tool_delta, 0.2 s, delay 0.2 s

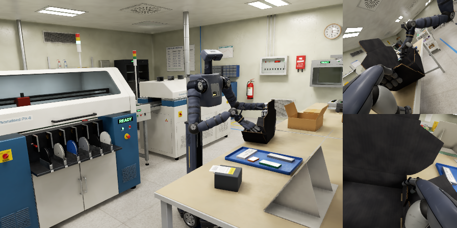R 596 518 1811, 36 90 25, 66 -6 -75, 96, tips 16 -25 115, 22 117 117, 4 118 118, -12 113 118, -28 110 98. L 782 505 2123, -21 84 -50, 33 54 77, 56, tips 15 -11 125, 21 -82 126, 4 -82 125, -12 -83 122, -27 -84 109. Base. Camera 1428, -1 19 98, 100 3 0

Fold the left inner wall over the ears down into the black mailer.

R498500504501500500500t499499499i499500499m500499500r500501500l500501499 L500486497502501503501t500500500i500500500m500501500l500500500 B500500500
